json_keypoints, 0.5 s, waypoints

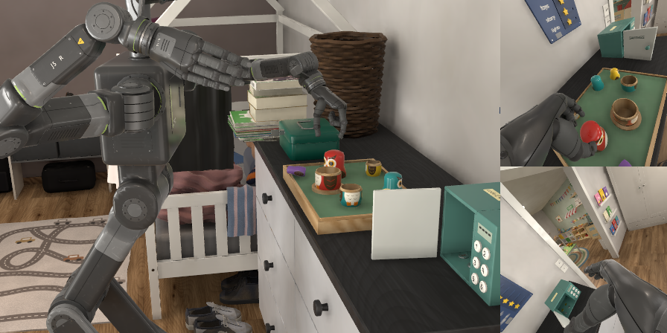R 264 -480 491, 79 48 -38, 49 -87 -9, 96, tips 15 -12 123, 21 106 124, 4 106 125, -13 107 122, -28 104 102. L 475 200 166, -8 -24 -97, -94 35 -1, 34, tips 15 -13 125, 15 -80 126, 6 -44 74, -10 -40 66, -21 -39 60. Camera 386 -1653 675, -7 95 -31, 100 7 -3
{"right": {"points": [169.0, -537.4, 536.0, 236.0, -429.4, 496.0, 292.4, -530.3, 486.1], "thumb": [14.9, -12.0, 123.1], "index": [21.1, 105.6, 124.2], "middle": [3.9, 106.3, 125.3], "ring": [-12.5, 106.7, 121.6], "little": [-28.1, 104.4, 102.2]}, "left": {"points": [485.4, 229.5, 281.8, 450.0, 209.6, 165.7, 500.8, 190.7, 166.1], "thumb": [14.8, -12.9, 124.7], "index": [14.9, -80.3, 125.6], "middle": [6.3, -43.9, 74.1], "ring": [-10.0, -40.1, 66.2], "little": [-21.3, -39.4, 59.6]}}

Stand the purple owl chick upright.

{"right": {"points": [168.8, -537.4, 536.0, 235.8, -429.4, 496.0, 292.2, -530.3, 486.1]}, "left": {"points": [387.9, 186.7, 253.1, 389.1, 219.6, 134.6, 419.0, 174.8, 134.8], "thumb": [14.9, -13.7, 124.6], "index": [14.5, -81.0, 126.0], "middle": [6.2, -43.1, 74.8], "ring": [-10.3, -40.0, 66.0], "little": [-20.8, -39.5, 59.1]}}
